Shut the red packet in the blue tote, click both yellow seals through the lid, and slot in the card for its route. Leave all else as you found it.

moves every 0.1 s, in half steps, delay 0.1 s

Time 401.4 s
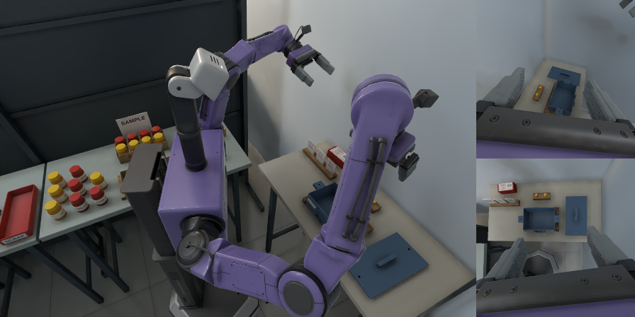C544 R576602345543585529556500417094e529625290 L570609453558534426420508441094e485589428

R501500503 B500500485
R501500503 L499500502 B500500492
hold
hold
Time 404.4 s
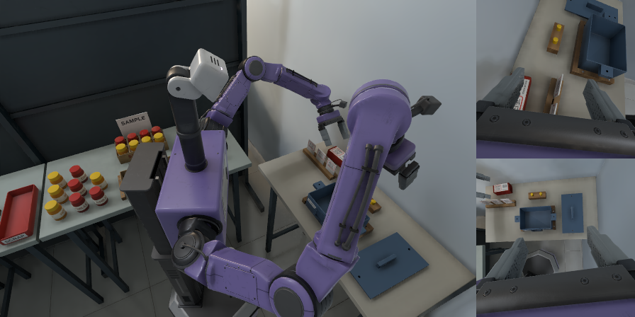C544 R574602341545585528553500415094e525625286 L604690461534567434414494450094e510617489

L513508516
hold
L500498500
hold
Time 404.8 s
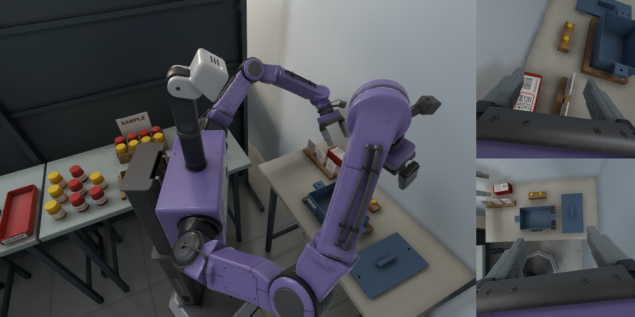C544 R574602341545585528553500415094e525625286 L607692464539567437415500447094e509620492

hold
L500500500
L503506502500500500479
L511518505
L524540511
L540564516
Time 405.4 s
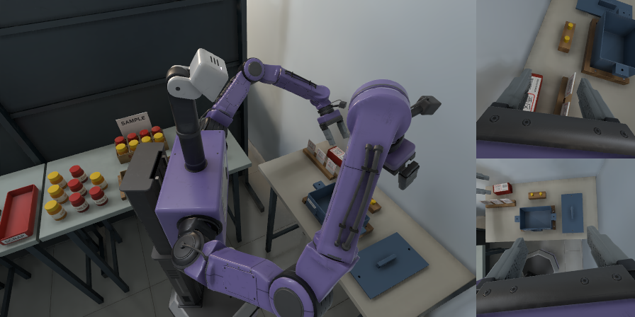C544 R574602341545585528553500415094e525625286 L607693465539567437415500447073e510621492

L548582522
L554588523500498500500
L548580522
L537562517
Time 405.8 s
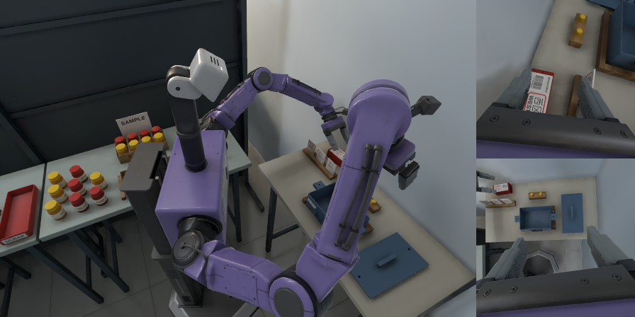C544 R574602341545585527553500415094e525625286 L616707468539567437415499447073e522635489

L524540511
hold
hold
hold
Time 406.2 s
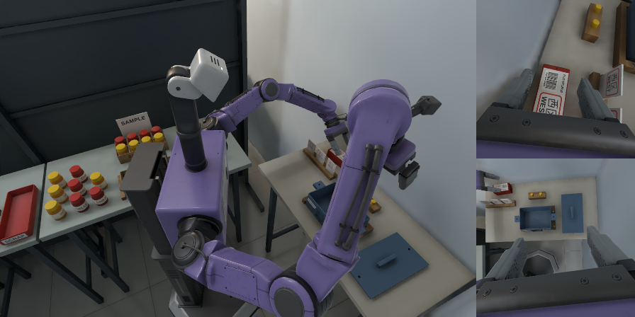C544 R574602341545585528553500415094e525625286 L620714470539567437415500447073e525640488

hold
L499510502
L499524502
L499544502
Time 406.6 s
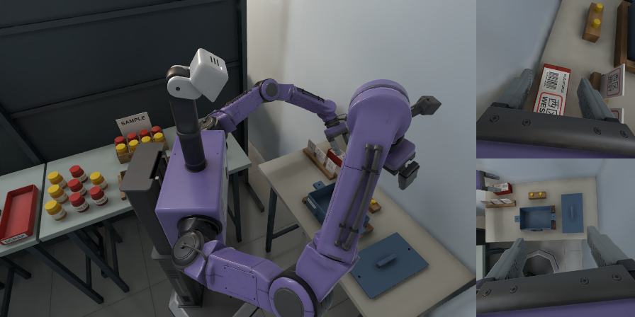C544 R574602341545585528553500415094e525625286 L620714470539567437415500447073e525640488

L500556500
L500554500499500497500
L500542500
L500524500
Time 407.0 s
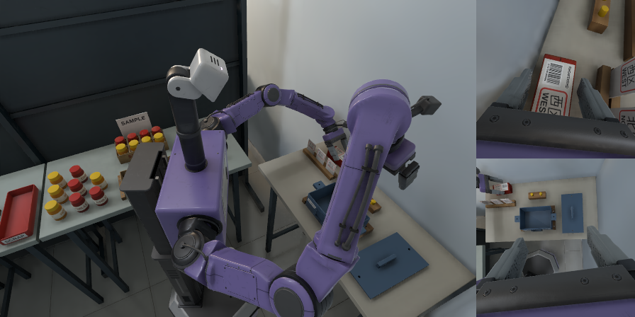C544 R574602341545585528553500415094e525625286 L620723470540567437415500447073e527646487

hold
hold
hold
L500500500500500500496
hold
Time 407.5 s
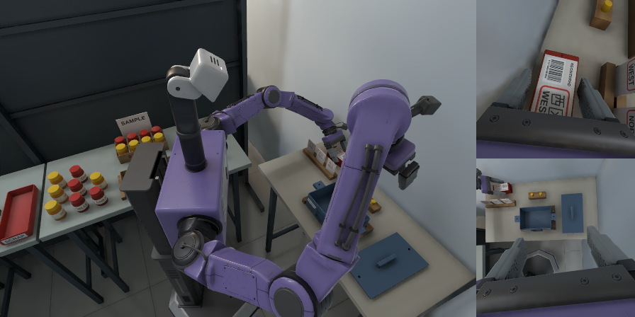C544 R574602341545585528553500415094e525625286 L620726470540567437415501447073e527648487

L499500502500500500496
hold
L500500500500500500496
hold
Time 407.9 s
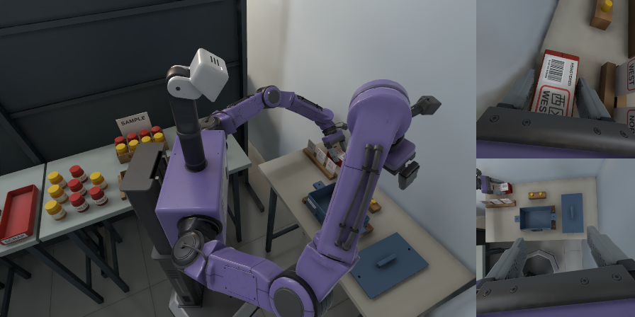C544 R574602341545585528553500415094e525625286 L620726470540567437415501447065e527648487

L500500500500498500496
hold
L498500499500500500496
hold
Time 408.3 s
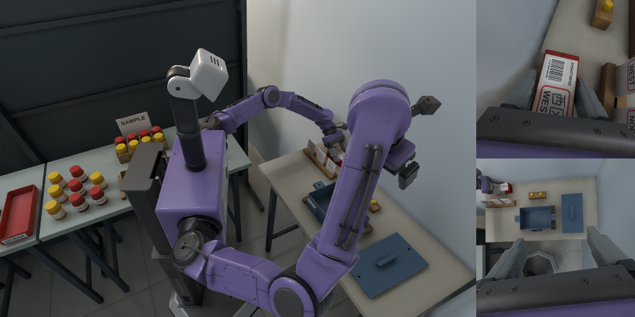C544 R574602341545585528553500415094e525625286 L620726470540567437416501446060e527648487

L500498500500500500506
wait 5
L501498498
hold
hold
hold
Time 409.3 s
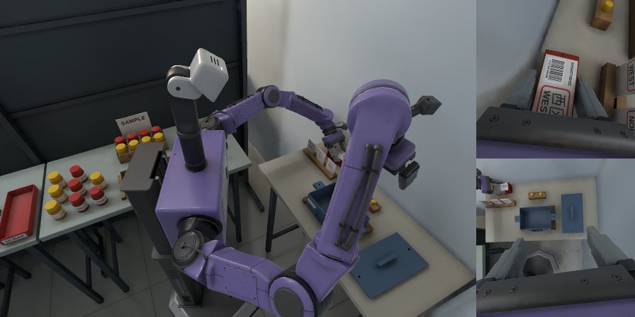C544 R574602341545585528553500415094e525625286 L620725470540567437416501446060e527647487

L498490499
L498480496
L496460488
L491444473500502500500
L486428452
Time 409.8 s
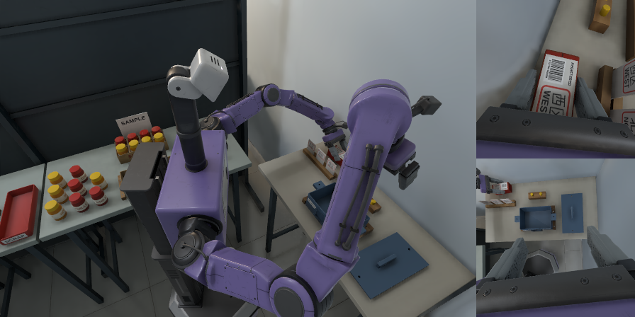C544 R574602341544585527553500415094e525625286 L620723469541567438416501446060e526645488

L479416434499504502500
L474412419499506502500
L472414408
L470430399500506500500
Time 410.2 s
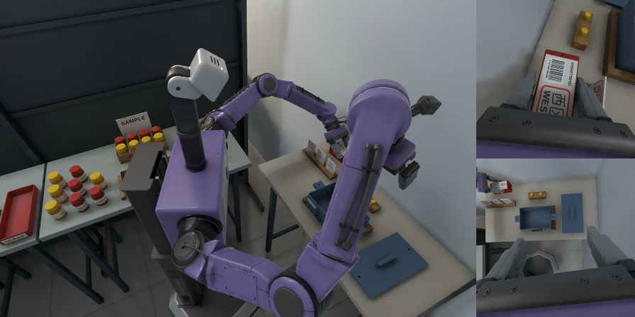C544 R574602341544585527553500415094e525625286 L617707458539567436415500448060e521629487

L468446391500506500500
L466468384500506500500
L464484379500506500500
L462496375500506500500
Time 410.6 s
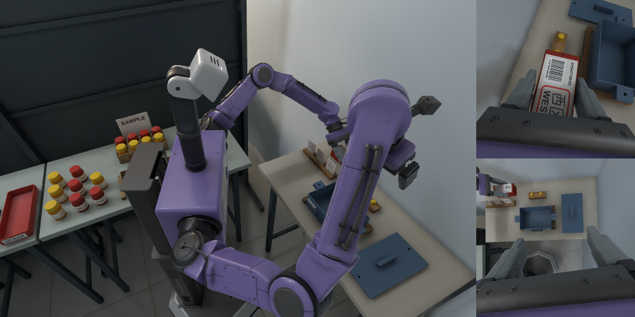C544 R574602341544585527553500415094e525625286 L611699438537567435413500450060e518619482

L462500372500506500500
L462500372499506502500
L462502372499506502500
L462502372500506500500
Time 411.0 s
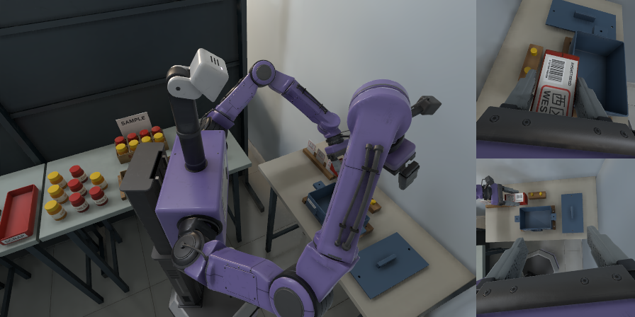C544 R574602341544585527553500415094e525625286 L605699419535567435412500453060e519616477

L463504373500508500500
L465504382
L468504395499506502500
L476502420
